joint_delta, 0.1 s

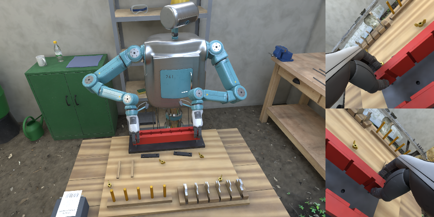R joints 33 63 -56 129 24 -70 66, 403 -257 942, 0 1 -100, 100 0 0, 17, tips 15 31 124, 21 62 125, 4 63 125. L joints 42 25 -68 121 9 -98 71, 404 69 946, 1 1 -100, -100 0 -1, 17, tips 15 -30 124, 21 -61 125, 4 -62 125. Torso joints 394. Base. Camera 1266 -168 1716, -83 6 -56, 9 100 -3

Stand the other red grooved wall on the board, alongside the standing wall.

R479491490478468524507485t502522492i499487495m500494497 L488506480480482533513485t501479493i499514495m500508497
